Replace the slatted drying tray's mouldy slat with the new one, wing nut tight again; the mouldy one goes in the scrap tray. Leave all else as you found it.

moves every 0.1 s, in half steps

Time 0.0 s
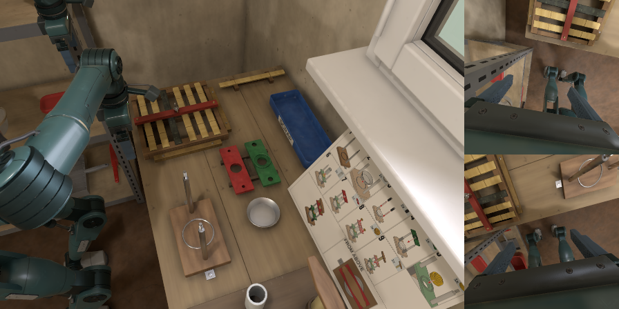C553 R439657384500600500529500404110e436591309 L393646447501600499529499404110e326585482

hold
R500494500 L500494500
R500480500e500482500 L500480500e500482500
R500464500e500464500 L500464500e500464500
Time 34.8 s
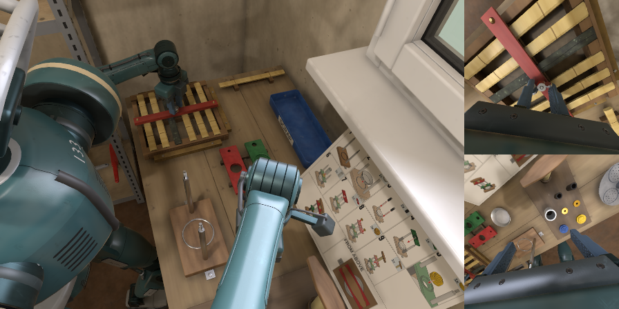C553 R514647312500600500498500400110e488581241 L456700450501600500553500585029e386659426

L500500500500602500500e486456522
L500500500500610500500
L500500500500612500500
L500500500500612500500e498486508
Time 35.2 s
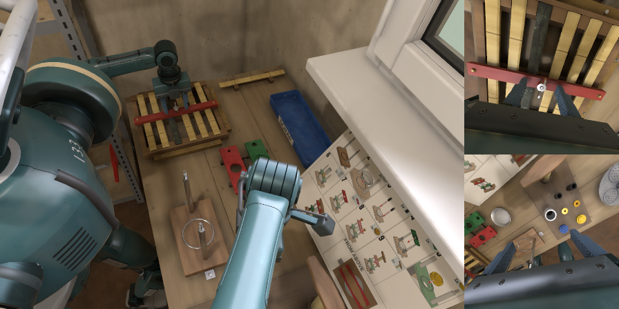C553 R514647312500600500498500400110e488581241 L456700450501600500597499522062e383651431

L500500500500612500500e503504499
L500500500500612500500e500500500
L500500500502610501500e502498501
L500500500502612501500e501498503
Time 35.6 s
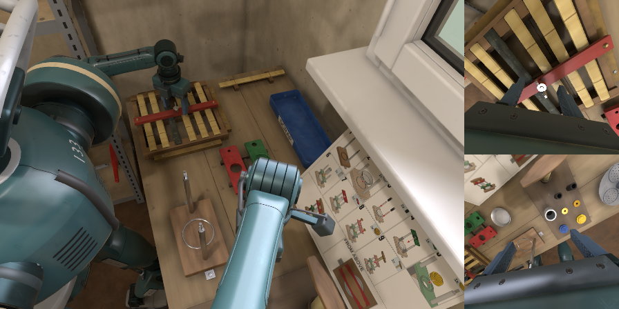C553 R514647312500600500498500400110e488581241 L456700450501600500583499444065e383650431

L501500498500612500500e503506499
L500500500500612500500
L500500500500610500500e502498501
L500500500502612501465e503502499
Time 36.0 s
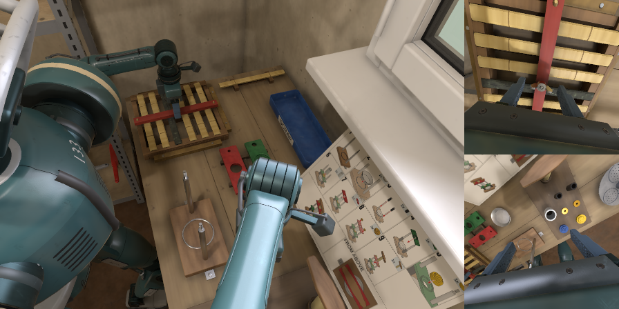C553 R514647312500600500498500400110e488581241 L456700450501600499515499401065e383650431

L500500500502610501500e503504499
L500500500500602500500
L500500500500568500500
hold
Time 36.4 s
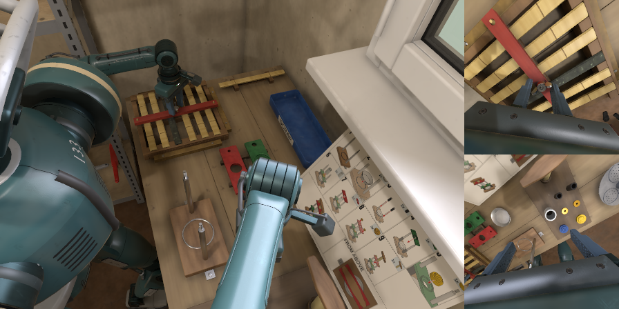C553 R514647312500600500498500400110e488581241 L456700450501600499449500414032e383649432

L500500500500504500500
hold
hold
L500500500500454500500
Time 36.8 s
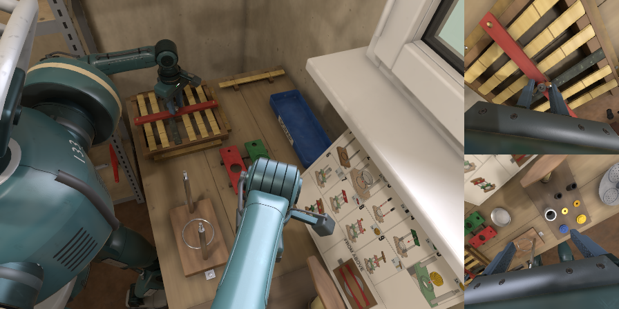C553 R514647312500600500498500400110e488581241 L456700450501600499450500414030e383648432

L500500500500408500500
L500500500500388500500
L500500500500388500497
L500500500500390500509
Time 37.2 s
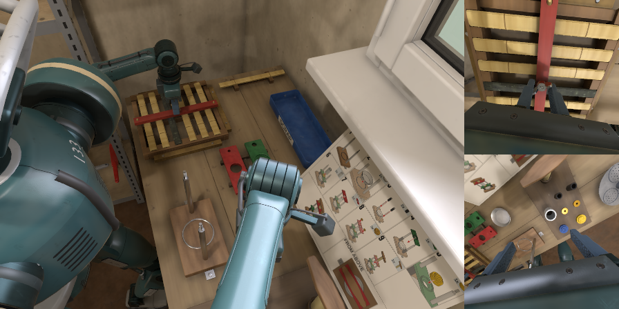C553 R514647312500600500498500400110e488581241 L456700450500600500528499404027e385656428

L500500500498388499490e509524484
L500502500498386499500e500504496
L500502500500388500503e501502498
L500500500500390500500e500500500
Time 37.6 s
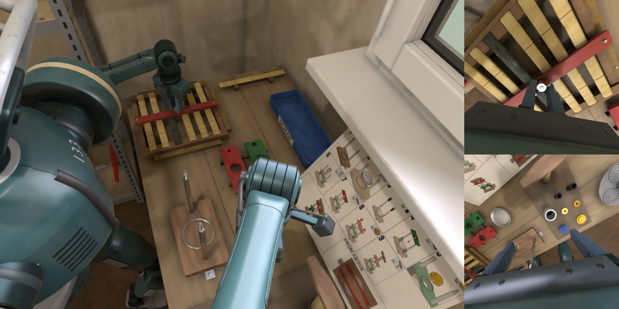C553 R514647312500600500498500400110e488581241 L456700450501600500590499455025e386660426

L500500500500390500500e496496503
L500500500500388500500e500500500
L500500500501390498500e500500500
L500500500501388498500e502504496
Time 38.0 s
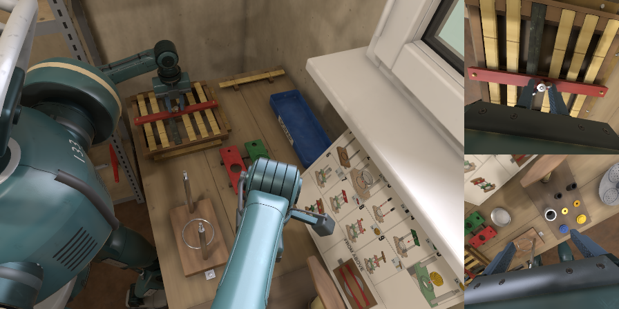C553 R514647312500600500498500400110e488581241 L456700450501600500594499535029e386659426

L500500500498388499500e501504498
L500500500498388499500e499496502
L500500500500404500500e502500501
L500500500500478500500
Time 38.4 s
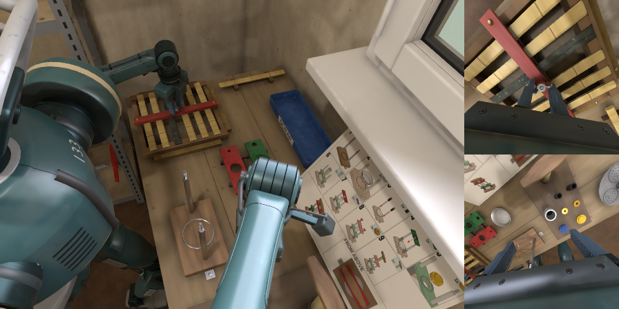C553 R514647312500600500498500400110e488581241 L456700450500600500548500588029e386660426

L500500500500562500535
L500500500500604500500
L500500500500610500500e488456523
L500500500500612500500
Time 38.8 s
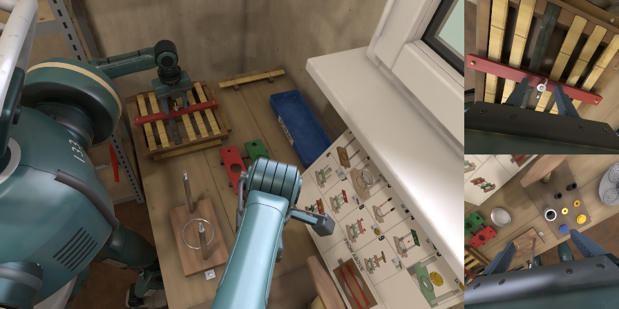C553 R514647312500600500498500400110e488581241 L456700450501600500594499533057e384653430

L500500500500612500500e495482509
L500500500500612500500e501504498
L500500500500610500500e501502498
L500500500500612500500e500500500
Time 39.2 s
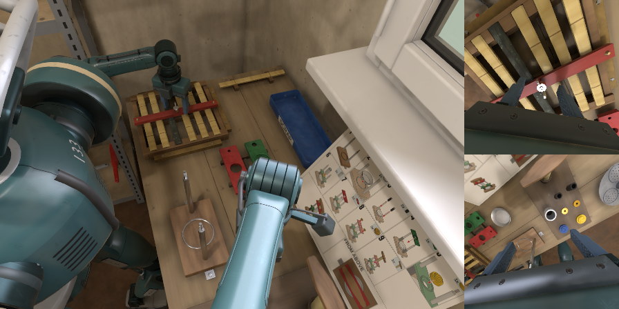C553 R514647312500600500498500400110e488581241 L456700450501600499588499453064e383651431

L500500500500612500500e499496502
L500500500502612501500e501504498
L500500500502614501500
L501500498500612500500e502500501
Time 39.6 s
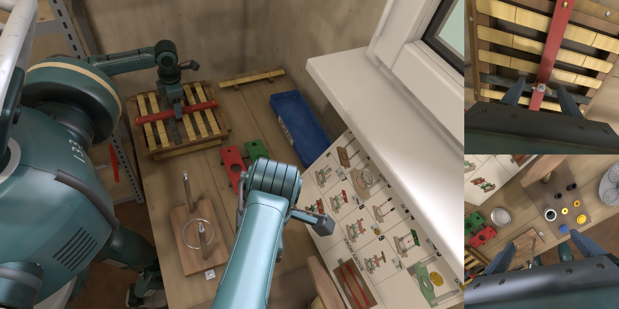C553 R514647312500600500498500400110e488581241 L456700450501600500525499403064e383650431

L500500500500612500460e503504499
L500500500500612500460e501506498
L500500500500604500460
L500500500500566500460
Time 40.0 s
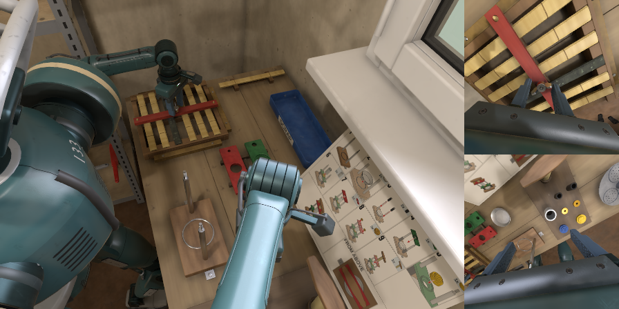C553 R514647312500600500498500400110e488581241 L456700450501600499451499413036e383650431

L500500500502524501460
L500500500
hold
L500500500500492500500
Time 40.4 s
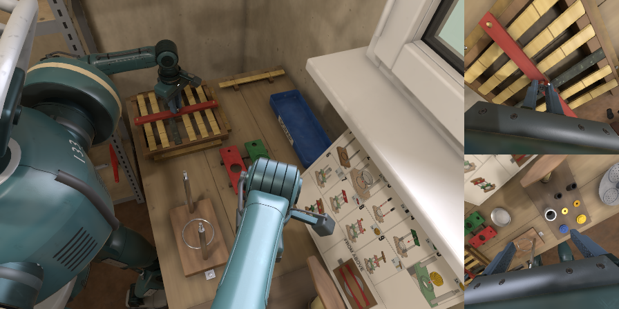C553 R514647312500600500498500400110e488581241 L456700450500600500447500415017e383648432

L500500500500456500500
L500500500500416500500
L500500500500398500500
L500500500500396500500
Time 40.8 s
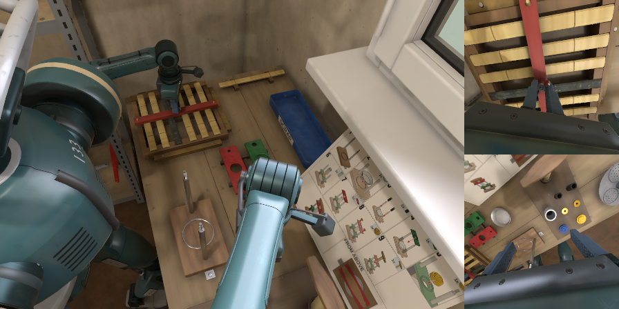C553 R514647312500600500498500400110e488581241 L456700450500600500505500400017e384654430

L500500500500396500500
L500500500500394500500e505522487
L500500500500394500500e501508494
L500500500500394500500e499502497
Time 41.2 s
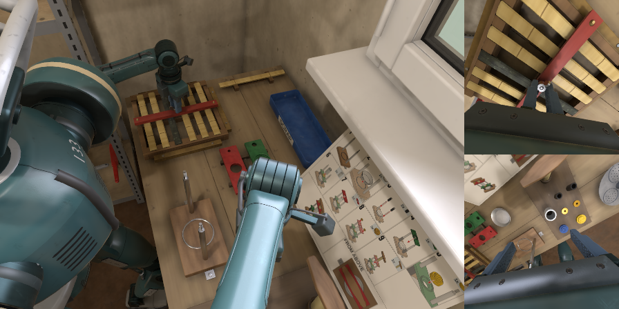C553 R514647312500600500498500400110e488581241 L456700450500600500567500425017e386659427

L500500500500394500500e498500499
L500500500500394500500e499504497
L500500500500394500500e497500501
L500500500500394500500e498502499
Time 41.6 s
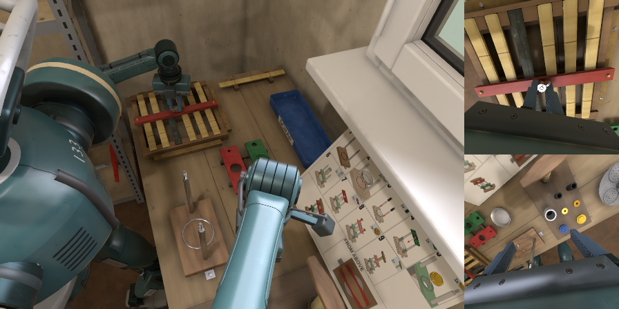C553 R514647312500600500498500400110e488581241 L456700450500600499600500504017e386659427

L500500500500396500500e498502499
L500500500500394500500e498500499
L500500500500394500500e497498501
L500500500500394500500e497496501
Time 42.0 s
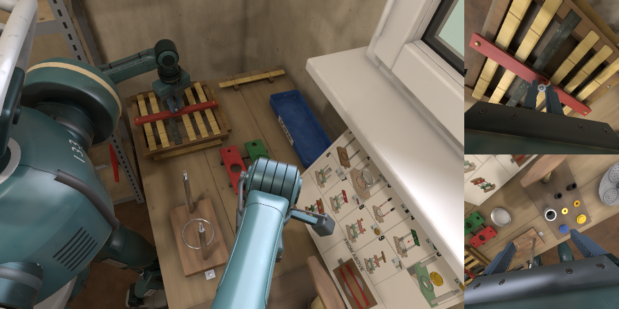C553 R514647312500600500498500400110e488581241 L456700450500600499575500566017e386659427

L500500500500394500500e504512493
L500500500500400500500
L500496500500436500500
L500492500500476500500
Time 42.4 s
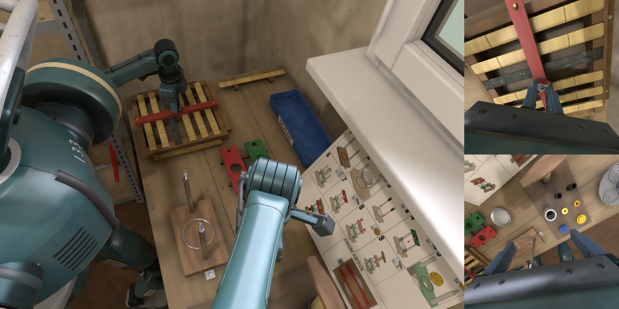C553 R514647312500600500498500400110e488581241 L456699450500600499518501598017e388663424

hold
hold
hold
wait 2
L500482500e494480515
